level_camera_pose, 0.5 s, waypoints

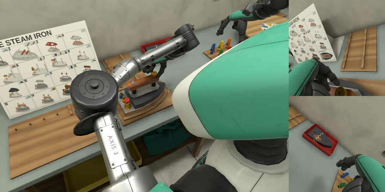R 322 413 652, 0 100 1, -45 -1 89, 96, tips 15 -12 123, 24 106 124, 6 106 125, -10 40 66, -21 39 59. L 25 504 572, -4 100 4, 90 5 -44, 18, tips 15 -24 124, 16 -69 126, 6 -44 74, -10 -40 66, -21 -39 60. Base. Camera 655, -1 75 67, 100 2 0
R581603413500600501455499589096t500500500i500500500m500500500r500500500l500500500 L506626393496600504590505456018t500500500i500500500m500500500r500500500l500500500 B500500500

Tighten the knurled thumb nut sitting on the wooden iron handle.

R580603413500600501455499589096t501499500 L507626392495600500600505497000t501487497i502515496m500500498r500500498l500500497
